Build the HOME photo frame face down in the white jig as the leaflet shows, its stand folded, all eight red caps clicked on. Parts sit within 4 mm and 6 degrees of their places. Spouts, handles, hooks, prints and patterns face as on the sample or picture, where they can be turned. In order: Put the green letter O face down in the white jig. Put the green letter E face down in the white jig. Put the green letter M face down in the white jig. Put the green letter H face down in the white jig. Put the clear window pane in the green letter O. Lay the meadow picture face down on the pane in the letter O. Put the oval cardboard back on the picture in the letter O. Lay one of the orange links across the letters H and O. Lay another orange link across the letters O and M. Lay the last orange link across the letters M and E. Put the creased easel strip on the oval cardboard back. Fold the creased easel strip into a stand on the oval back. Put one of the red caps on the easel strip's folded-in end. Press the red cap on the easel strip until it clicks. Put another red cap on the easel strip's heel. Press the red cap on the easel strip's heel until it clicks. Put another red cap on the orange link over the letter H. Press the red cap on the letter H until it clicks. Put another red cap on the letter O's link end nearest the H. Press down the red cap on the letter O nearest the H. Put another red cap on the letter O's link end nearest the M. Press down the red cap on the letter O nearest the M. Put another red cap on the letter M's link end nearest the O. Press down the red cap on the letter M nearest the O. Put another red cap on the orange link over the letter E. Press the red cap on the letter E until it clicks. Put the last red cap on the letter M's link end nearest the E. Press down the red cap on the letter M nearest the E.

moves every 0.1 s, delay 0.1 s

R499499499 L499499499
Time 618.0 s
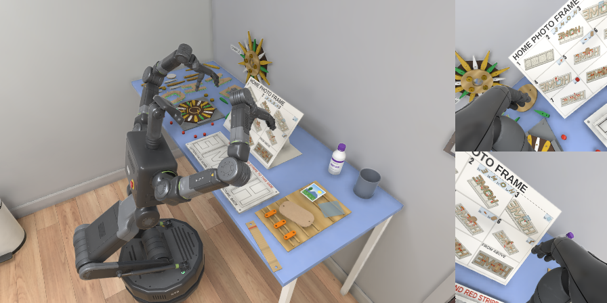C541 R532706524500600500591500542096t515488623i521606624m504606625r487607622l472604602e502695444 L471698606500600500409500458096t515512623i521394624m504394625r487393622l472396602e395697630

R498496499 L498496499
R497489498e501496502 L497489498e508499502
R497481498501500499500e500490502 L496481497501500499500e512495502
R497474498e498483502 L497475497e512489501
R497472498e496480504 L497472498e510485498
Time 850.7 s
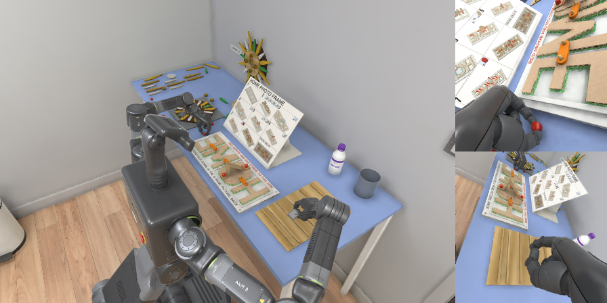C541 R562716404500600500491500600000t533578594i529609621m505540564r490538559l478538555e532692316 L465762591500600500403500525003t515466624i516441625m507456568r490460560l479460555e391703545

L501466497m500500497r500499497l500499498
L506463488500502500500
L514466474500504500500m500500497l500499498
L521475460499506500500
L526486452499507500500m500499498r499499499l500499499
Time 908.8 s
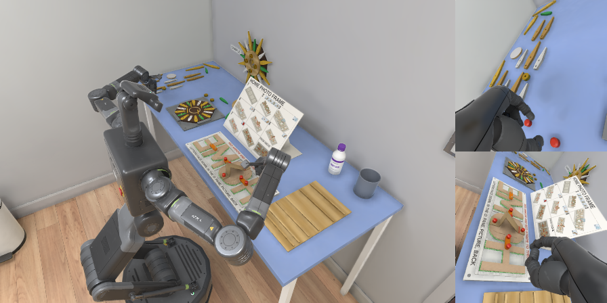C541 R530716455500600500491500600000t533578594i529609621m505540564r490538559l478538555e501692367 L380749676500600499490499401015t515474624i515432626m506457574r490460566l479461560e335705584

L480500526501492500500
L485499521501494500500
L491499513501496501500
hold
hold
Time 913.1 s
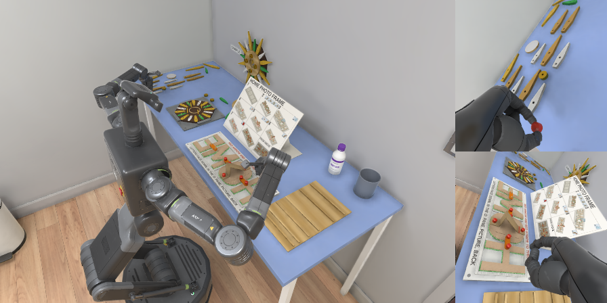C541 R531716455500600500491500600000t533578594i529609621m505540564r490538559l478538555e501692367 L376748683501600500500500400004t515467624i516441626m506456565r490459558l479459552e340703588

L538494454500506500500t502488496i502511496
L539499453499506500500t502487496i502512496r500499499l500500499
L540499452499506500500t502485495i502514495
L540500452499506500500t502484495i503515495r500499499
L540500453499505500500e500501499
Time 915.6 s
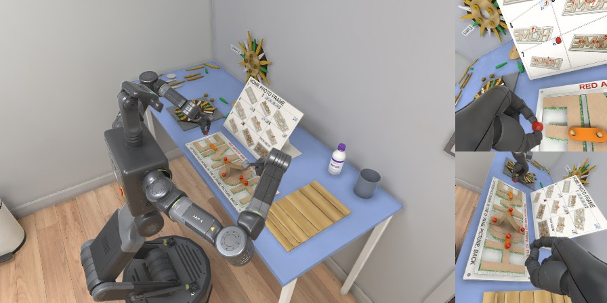C541 R531716455500600500491500600000t533578594i529609621m505540564r490538559l478538555e501692367 L470745568500600501454501411004t516466624i517441626m506454562r490457556l478458551e401689599

L513513484t502491498i500509497
L506513492500501499500t501493499i499507498
L501507497m500501501l500500501
L499501500t501492498i501506498r500500501
Li501507498
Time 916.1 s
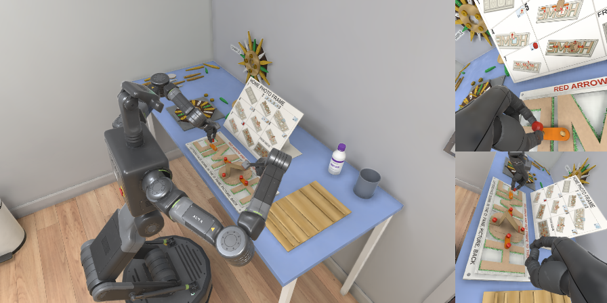C541 R531716455500600500491500600000t533578594i529609621m505540564r490538559l478538555e501692367 L477749560500600501451501413004t517467625i516441626m507455563r490457556l478458551e412690596

hold
hold
Lt500493498m500500501
L498499501
L497499502
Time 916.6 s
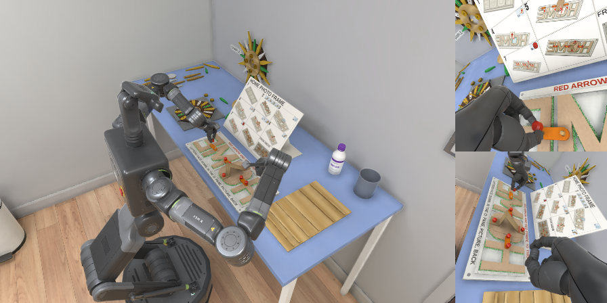C541 R531716455500600500491500600000t533578594i529609621m505540564r490538559l478538555e501692367 L477750560500600500451501413004t517467625i515440626m507456564r490457557l478458552e412690596

hold
hold
hold
L499501500501500503500
L499502500503500507500t499493498
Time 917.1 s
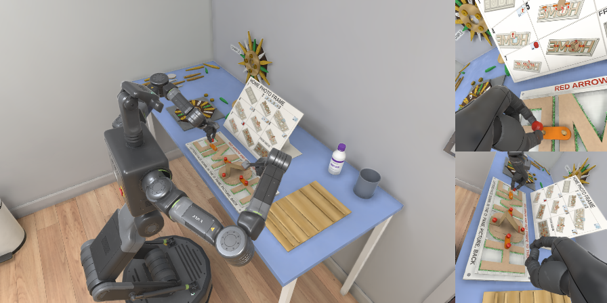C541 R531716455500600500491500600000t533578594i529609621m505540564r490538559l478538555e501692367 L476749561500600501451500413004t517467625i515440626m507456564r490457557l478458552e411690596

L500504500505500509500
L500505500506500510500
L499505499505500510500e518495492
L499504499504500508500e516491491
L499505500503500504500e510492494
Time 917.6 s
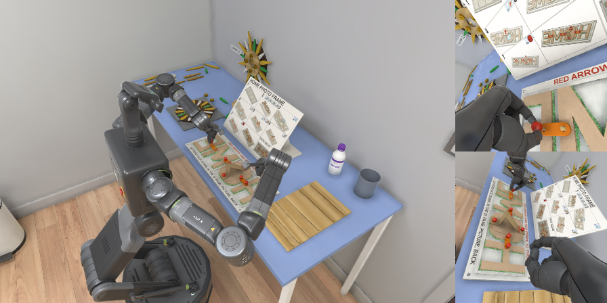C541 R531716455500600500491500600000t533578594i529609621m505540564r490538559l478538555e501692367 L476752560484598508451500413004t515467625i515440626m507456564r490457557l478458552e419689593

L499506501e505493496
L498508501
L499506501
L498506500
hold
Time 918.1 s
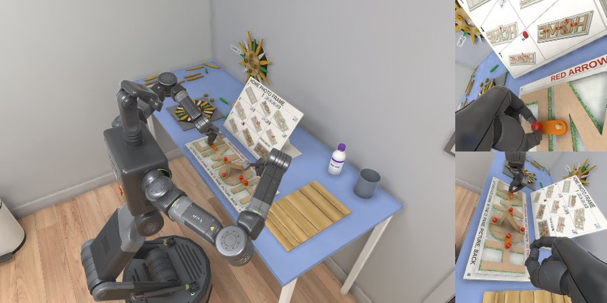C541 R531716455500600500491500600000t533578594i529609621m505540564r490538559l478538555e501691367 L476755561482598511451500413004t515466625i515440626m507456564r490457557l478458552e422687591

Lt502492498i502510497
Lt501494498i501508497m500500499r500500499
hold
Li501507498m500499500l501500500
Lm500500501
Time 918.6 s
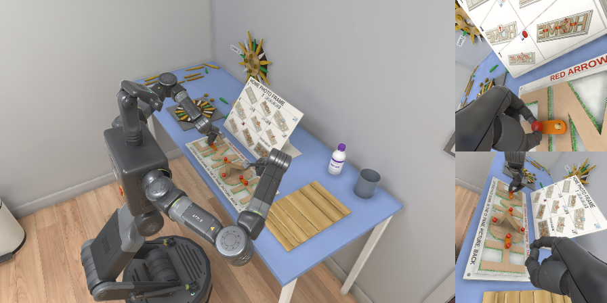C541 R531716455500600500491500600000t533578594i529609621m505540564r490538559l478538555e501692367 L476756560482598510451500413003t515467624i516442625m507455563r490457557l478458552e422687591

Lt500496499i500503499
Lt500501500i500501500m500501500l499500500
Li500499500m500500499
Lt500502500i500499500
Lt500502500i500498499
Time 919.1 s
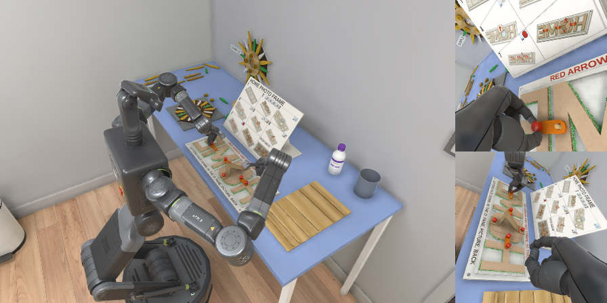C541 R531716455500600500491500600000t533578594i529609621m505540564r490538559l478538555e500692367 L476756560482598510451500413005t515468624i516440626m507456564r490457556l477458552e422687591

Lt500503500i499497500
Lt500503500i499495500m500500502r500500503l501500501
Lm500501507r500501504l501502505
Lm500500505r500501503l501501503
Li500499500m500500503r500502504l501501505
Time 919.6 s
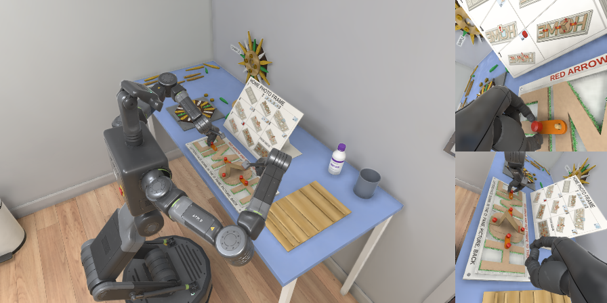C541 R531716455500600500491500600000t533578594i529609621m505540564r490538559l478538555e501692367 L476756560482598510451500413011t515472624i515435625m507456568r490458560l478460555e422687591

Lm500500502r500502504l501501504
L499498501
L499495501m499500502r500500502
L499491500m499500502r500500502l500500501
L499488500m500500502
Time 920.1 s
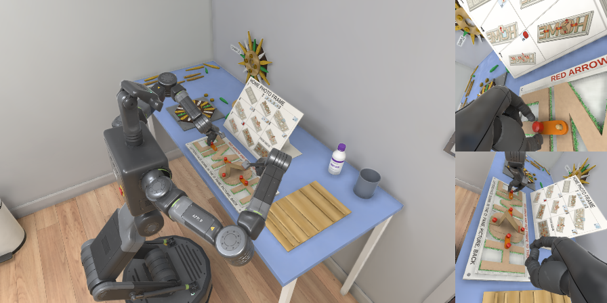C541 R531716455500600500491500600000t533578594i529609621m505540564r490538559l478538555e501692367 L476755561482598510451500413011t515472624i515434625m506456571r490460564l479461559e422687591

L499488500m500500502
L497490499498500498500m500500502
L494495495495500493500m500500502
L491498492493500488500
L489500492493500487500
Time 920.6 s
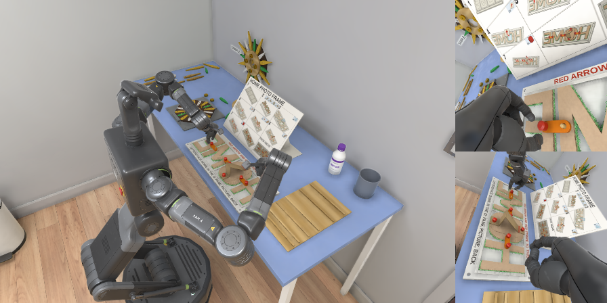C541 R531716455500600500491500600000t533578594i529609621m505540564r490538559l478538555e501691367 L475751559488599506451500413011t515472624i515434626m506457574r490460566l478461560e419685592

L491501494494500490500
L496503497497500494500
L499507499
L499510499
L499511499e503503500
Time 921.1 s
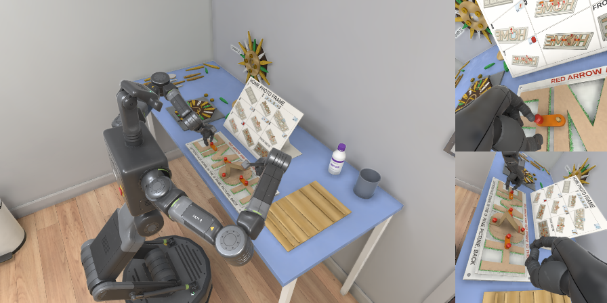C541 R531716455500600500491500600000t533578594i529609621m505540564r490538559l478538555e500691367 L473752557501600501451501413011t515472624i515434625m506457574r490460566l478461560e413688596

Le503500499
hold
hold
hold
L499499499t500503500i500497501
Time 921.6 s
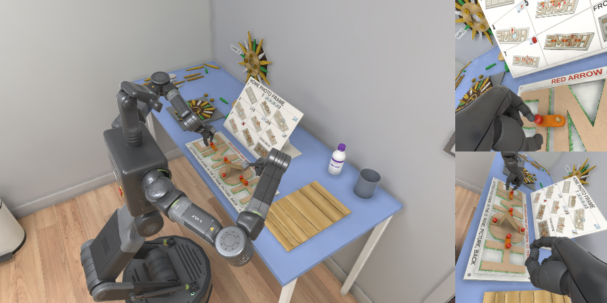C541 R531716455500600500491500600000t533578594i529609621m505540564r490538559l478538555e501692367 L473752557502600502452503412011t515472624i515434625m506457574r490460566l478461560e413688595

L497488501
L491482512499502502500
L481481523499503501500
L471487534499504500500
L465494541500505500500
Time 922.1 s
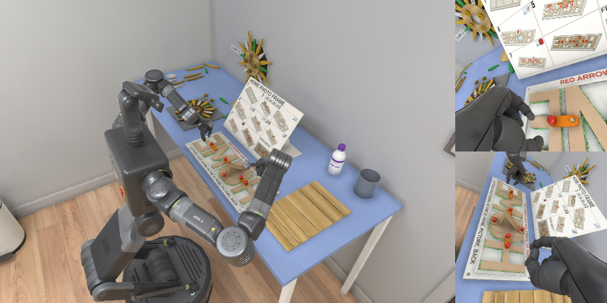C541 R531716455500600500491500600000t533578594i529609621m505540564r490538559l478538555e501692367 L469746562500600500449500414015t514475624i515432626m506457574r490460566l478461560e405686598

L462500545500506500500
L463501545500506500500
L463501545500506500500
L463501544500506500500
L463502545500506500500
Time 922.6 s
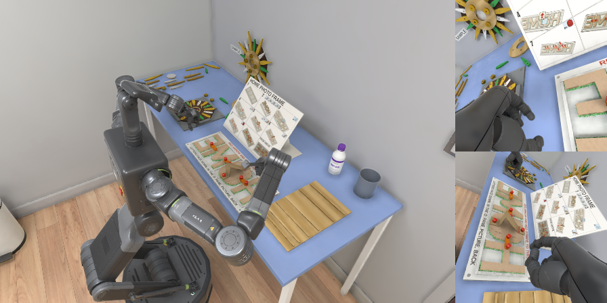C541 R531716455500600500491500600000t533578594i529609621m505540564r490538559l478538555e501692367 L450746584500600500440500420015t514475624i515432626m506457574r490460566l478461560e367694599

L463502545500506500500
L463502545501506500500e449521471
L463501545501506500500e456521471
L464501544500506500500e466519474
L464501544500506500500e472515476
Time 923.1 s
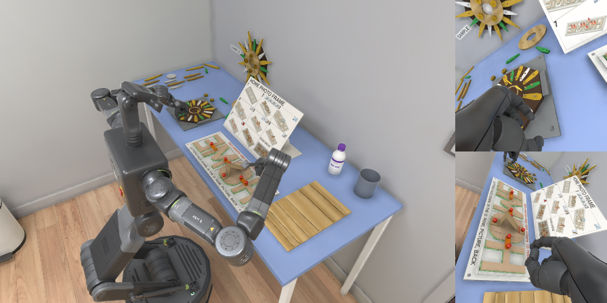C541 R531716455500600500491500600000t533578594i529609621m505540564r490538559l478538555e501693367 L432747607500600500433500426015t514475624i515432626m506457574r490460566l478461560e338705586

L464502545500506500500e479513480
L464501545501506500500e485511484
L464502545501506501500
L464501544501506501500
L465501544500506500500
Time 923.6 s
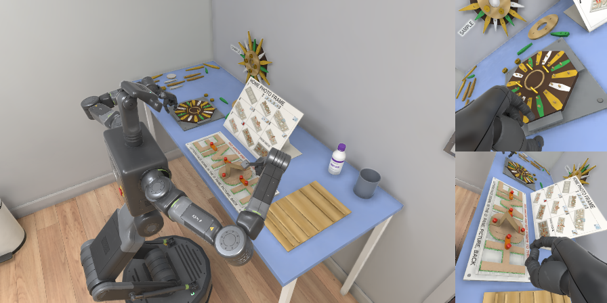C541 R530716455500600500491500600000t533578594i529609621m505540564r490538559l478538555e501692367 L413748629500600500425500433015t514475624i515432626m506457574r490460566l478461560e328711577

L464501545500506500500e501504500
L464502545501506500500
L465502544501507501500
L467502542501506501500
L469500540501506501500
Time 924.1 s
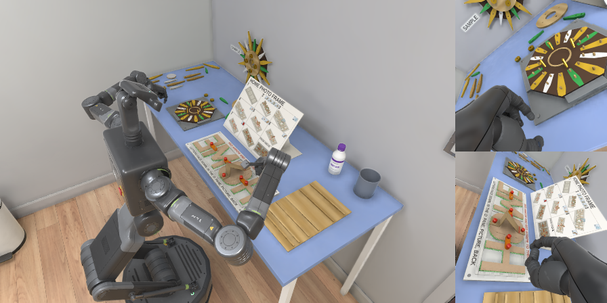C541 R530716455500600500491500600000t533578594i529609621m505540564r490538559l478538555e501692367 L395749652500600499419500442015t514475624i515432626m506457574r490460566l478461560e328711578

L472500535501505500500
L476500530500504500500
L480500524500503501500e515496511
L485500519501502501500
L491499511
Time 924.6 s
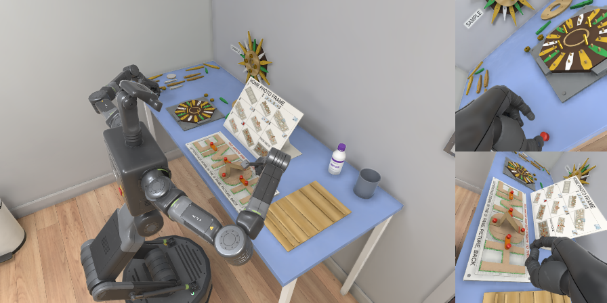C541 R530716455500600500491500600000t533578594i529609621m505540564r490538559l478538555e501692367 L382750668500600499414500448015t514475624i515432626m506457574r490460566l478461560e336707585

hold
hold
L501499499
hold
L502505499
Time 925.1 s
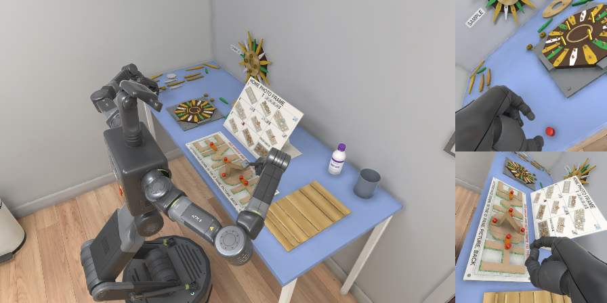C541 R530716455500600500491500600000t533578594i529609621m505540564r490538559l478538555e501692367 L380750670500600500414500448015t514475624i515432626m506457574r490460566l478461560e338707586

L502515499
L502524499
L502526500
L502523500500501500500
L501518499
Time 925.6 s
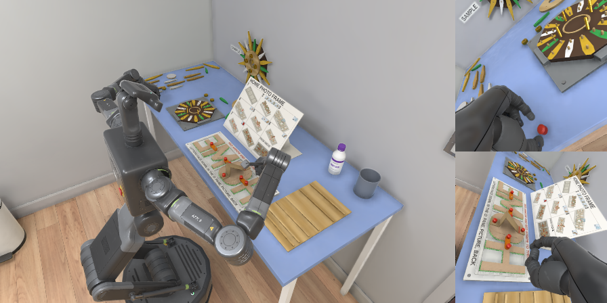C541 R530716455500600500491500600000t533578594i529609621m505540564r490538559l478538555e501692367 L381759670500600500414500449015t514475624i515432626m506457574r490460566l478461560e338707586

L501512499
L501505499
hold
hold
Lt500494500i500506500
hold
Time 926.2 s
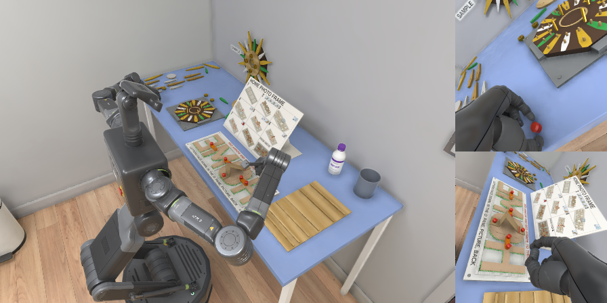C541 R530716455500600500491500600000t533578594i529609621m505540564r490538559l478538555e501692367 L381763670500600500414500449015t514475624i515432626m506457574r490460566l478461560e338707586

L501499499i501507499
Lt500496500i501508499
Lt501496500i501506500
Lt501500500i500501500
Lt501494498i501505498m500500499l500500499
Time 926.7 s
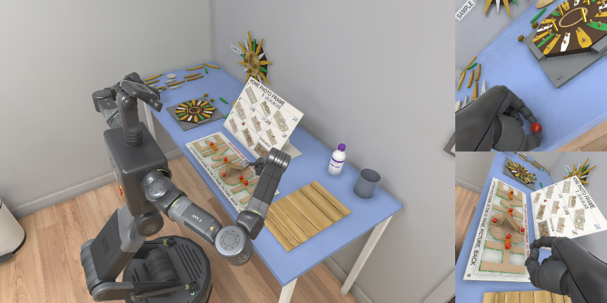C541 R530716455500600500491500600000t533578594i529609621m505540564r490538559l478538555e501692367 L381763669500600500414500449005t515469625i516440626m506457574r490460566l478461560e338707586

Lt501488496i502511495m500500497r500500497l501500497
L501499500t501484495i502514495
Lt501486495m500500497r500500497l501499497
Lt501485495i502514495m500500497r500500497l501500498
Lm500500497l500500498
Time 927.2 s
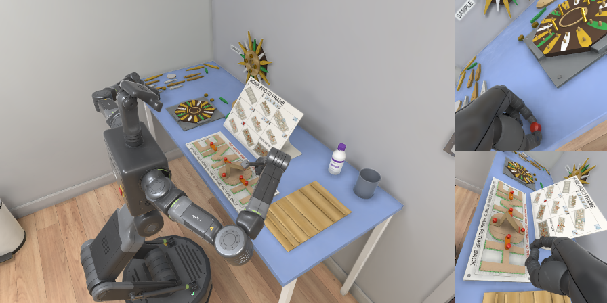C541 R530716455500600500491500600000t533578594i529609621m505540564r490538559l478538555e501692367 L381764670500600500414500449003t515467624i516441625m507456571r490460562l479460556e338707586

L501494499t501486496m500500497r500500497l500500498
L501485499
L502474499m500500497r500499497l500499498
L503465497
L510463489500501500500m500500497l500499498
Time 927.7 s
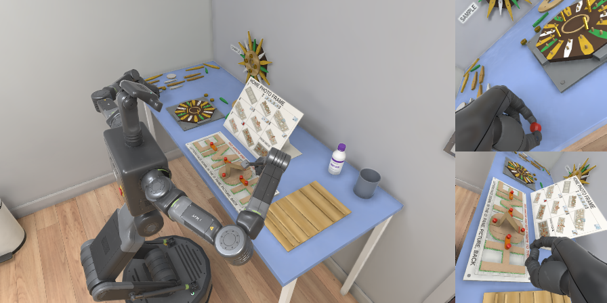C541 R530716455500600500491500600000t533578594i529609621m505540564r490538559l478538555e501692367 L381757669500600500414500449003t515467624i516441625m507456566r490460558l479460553e338707586

L521466476500503500500m500500497r500499499
L531476464500505501500e487510488
L537486457500505501500
L540494454500506500500m500499499r499499499l500499499
L541498453499506500500
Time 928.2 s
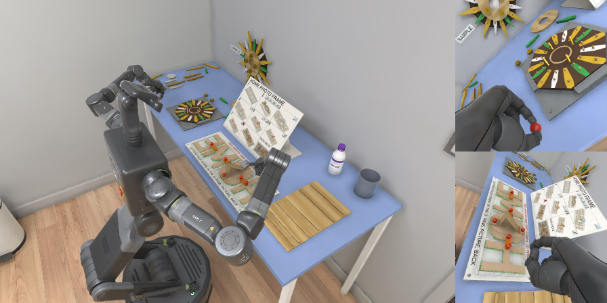C541 R530716455500600500491500600000t533578594i529609621m505540564r490538559l478538555e501692367 L394745655499600501411500454003t515467624i516441625m507456563r490459557l478459551e333710582

L541500453499506499500
L541500453499506499500e497502497
L540499453499506500500e499501499
L540499453500506500500e504501503
L541499454500506500500
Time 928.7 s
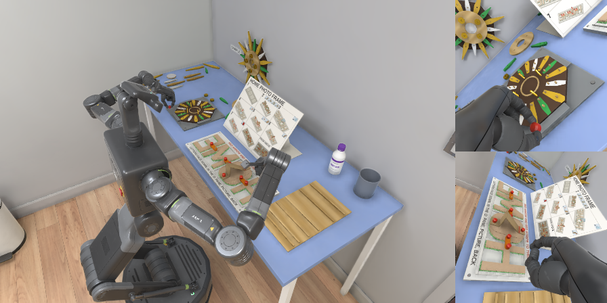C541 R531716455500600500491500600000t533578594i529609621m505540564r490538559l478538555e501693367 L414745631499600500407499464004t515467624i516441625m507455562r490458556l478458551e330711579

L540500454499506499500
L540500454499506500500
L540499454500506500500
L540499454500507500500
L540499454500506499500
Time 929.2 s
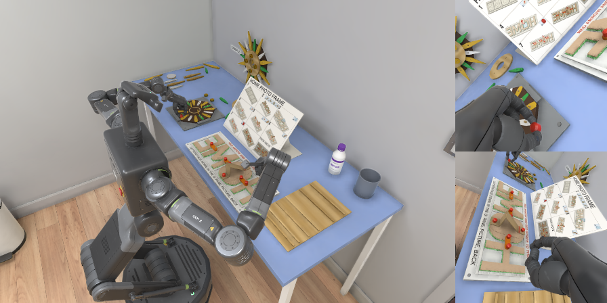C541 R531716455500600500491500600000t533578594i529609621m505540564r490538559l478538555e501692367 L434745608499600500404499474004t515467624i516441625m507455562r490458556l478458551e335707584

L540499454499506499500
L540500453499506500500
L539500454500506500500
L539500454500506500500
Re499500500 L540499454500506499500e550479518
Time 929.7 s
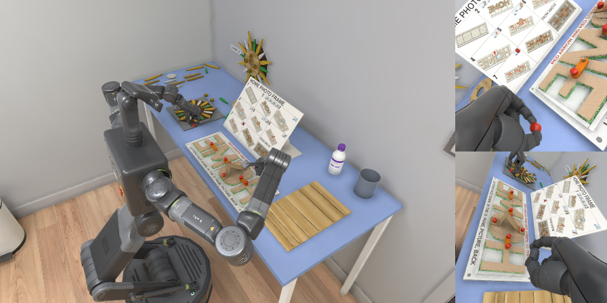C541 R531716455500600500491500600000t533578594i529609621m505540564r490538559l478538555e501692367 L454745584499600500401499484004t515467624i516441625m507455562r490458556l478458551e350700594

L540499454500506500500e555478515
L538499455500506500500e556478511
L536501456499505500500e558482506
L534500460499505499500e554486502
L529502465500504499500e547491500
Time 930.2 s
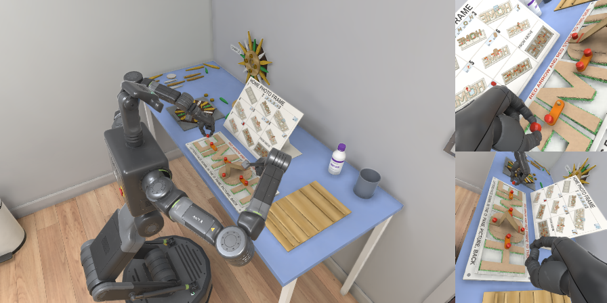C541 R531716455500600500491500600000t533578594i529609621m505540564r490538559l478538555e501693367 L473745562499600500400499494004t515467624i516441625m507455562r490458556l478458551e378689600

L522507474500503499500
L514512484500502499500
L506513492
L501507497500501500500
hold
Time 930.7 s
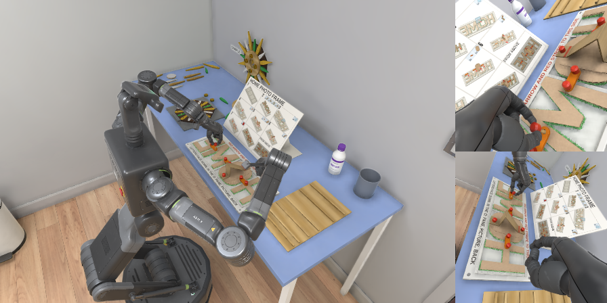C541 R531716455500600500491500600000t533578594i529609621m505540564r490538559l478538555e501693367 L482750551500600500400500498004t515467624i516441625m507455562r490458556l478458551e395688600

hold
hold
L499504501
L499509502
L498511502
L499509501
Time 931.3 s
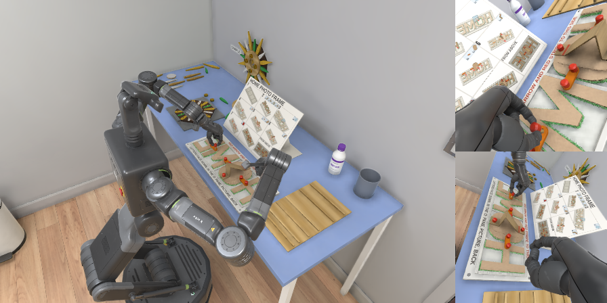C541 R531716455500600500491500600000t533578594i529609621m505540564r490538559l478538555e501693367 L482752552500600500400500499004t515467624i516441625m507455562r490458556l478458551e396689600

L499508500
L499507500
L499504500
hold
L499501501
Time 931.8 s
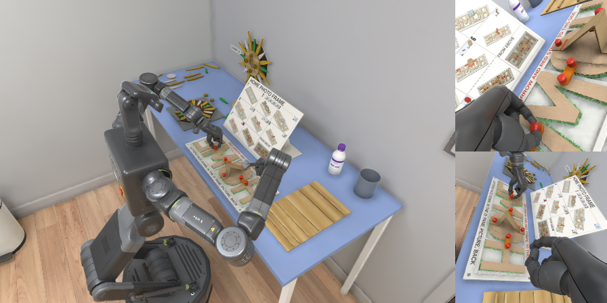C541 R531716455500600500491500600000t533578594i529609621m505540564r490538559l478538555e501693367 L482755552500600500400500499004t515467624i516441625m507455562r490458556l478458551e396691600

hold
hold
Lt501493498i501507498
Lt499500500i500500501
Lt500501500i500499500
Lt500502500i500499500
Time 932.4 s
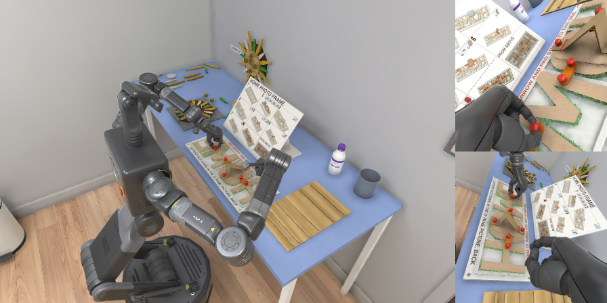C541 R531716455500600500491500600000t533578594i529609621m505540564r490538559l478538555e501693367 L482755552500600500400500499005t514467624i516440625m507455562r490458556l478458551e396692600

Lt500502500i500498499
Lt500503500i499497500
Lm500500501
Li500497500m500500502r500502503l500501501
Lt501501500i500498500m500501507r500501506l501502505
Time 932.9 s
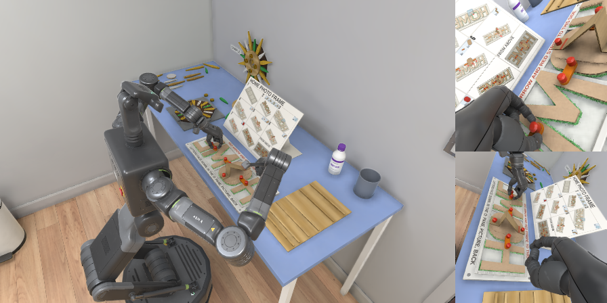C541 R531716455500600500491500600000t533578594i529609621m505540564r490538559l478538555e501693367 L481756552500600500400500499010t514471624i515437625m507455562r490458556l478458551e396692600

Lm500503506r500501505l500502504
Li500499500m499501507l501501506
L499498500m499500505r500500502
L499495500r500500502l501501504
L499491500m500500502r500500502l500500502
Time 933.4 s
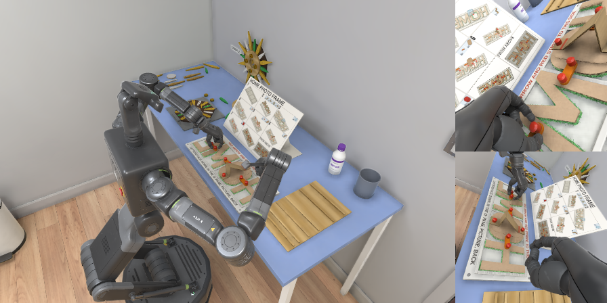C541 R531716455500600500491500600000t533578594i529609621m505540564r490538559l478538555e501693367 L481756552500600500400500499011t515472624i515434625m506457571r490460562l479461558e396692600

L500488500m500499502r500500502l500500501
L500487500r500500502
L494489501
L484494502r500500501e483496500
L482499502
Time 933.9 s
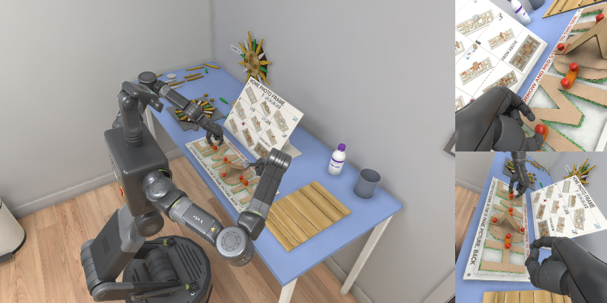C541 R531716455500600500491500600000t533578594i529609621m505540564r490538559l478538555e501693367 L481751552500600500400500499012t515472624i515434625m506456574r490460565l478461560e395690600

L488504501
L496507500
L499510500
L499511500
L498510500499499501500
